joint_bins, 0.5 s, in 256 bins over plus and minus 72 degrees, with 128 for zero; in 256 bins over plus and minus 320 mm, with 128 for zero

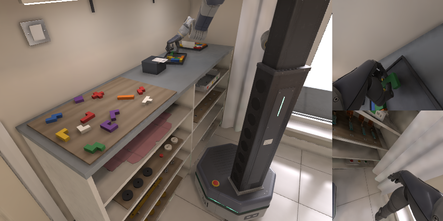R joints -24 17 143 51 25 -59 -136, 220 -331 624, -1 0 -100, 100 1 -1, 96, tips 15 -12 123, 21 106 124, 4 106 125, -13 107 122, -28 104 102. L joints 1 46 -16 40 -29 -86 76, 604 286 903, -17 10 -98, -40 -92 -3, 7, tips 17 -32 106, 18 -61 108, 6 -45 63, -10 -43 56, -22 -42 51. Torso joints 717. Base. Camera -729 612 1327, 81 -16 -56, -22 -98 -4

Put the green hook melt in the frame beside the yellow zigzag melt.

128 128 128 128 128 128 128 255 128 128 128 128 128 128 128 128 128 128 128 128 128 128 128 128 127 128 125 128 131 130 0 128 128 128 128 128 128 128 128 128 128 128 128 128 128 128 128 128 128 128
